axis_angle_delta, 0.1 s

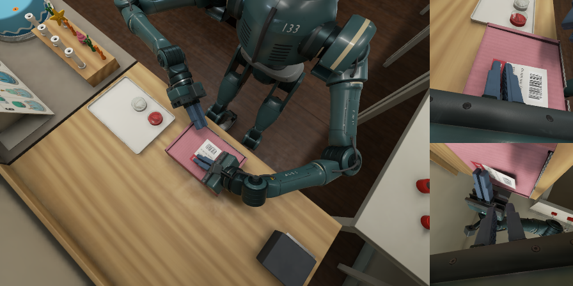R 447 -5 148, 40 81 -43, -82 11 -56, 16. L 531 49 95, 1 -86 -52, -100 1 -4, 6. Base. Camera 626 155 698, -27 -16 -95, -59 81 3

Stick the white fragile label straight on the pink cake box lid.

right position: -0.7 -3.3 1.8; rotation: -0.26 0.51 0.82 0.1
left position: 0.0 0.0 -0.6; rotation: 0.93 0.37 -0.02 0.8; gripper: 0.8
base: 0.0 0.0 0.0
